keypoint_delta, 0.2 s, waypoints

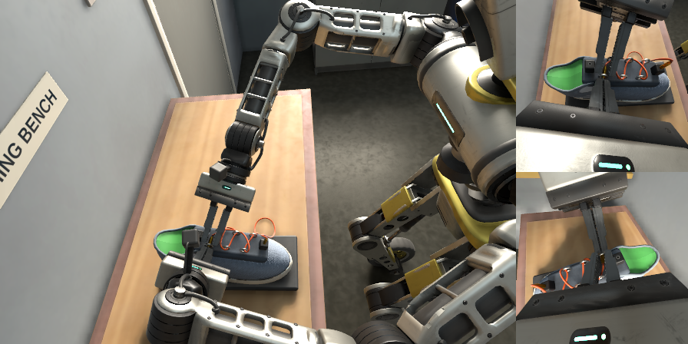R -171 580 298, -38 54 -75, -92 -32 24, 12. L -182 589 267, -4 68 73, 92 32 -24, 2. Base. Camera 740, -10 78 61, 99 13 0

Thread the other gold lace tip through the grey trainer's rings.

R500497500504501500495497502 L498502494496498501504500499 B500500500
